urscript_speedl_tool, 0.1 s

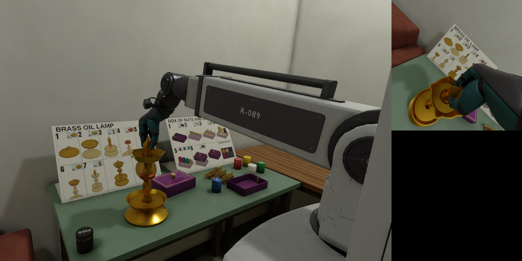R -144 233 764, 0 100 -2, -70 2 71, 22, tips 14 29 122, 21 68 123, 3 64 123, -12 59 119, -28 61 108. Base. Camera 493, 1 22 97, 100 -6 0

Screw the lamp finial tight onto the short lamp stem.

speedl(in_tool([0.000, 0.000, 0.000, -0.07, -0.02, 1.86]), a=5)
rq_move(235)
set_thumb([0.000, 0.000, 0.000])
set_index([0.000, 0.000, 0.000])
set_middle([0.000, 0.000, 0.000])
set_ring([0.000, 0.000, 0.000])
set_little([0.000, 0.000, 0.000])
set_base([0.000, 0.000, 0.00])
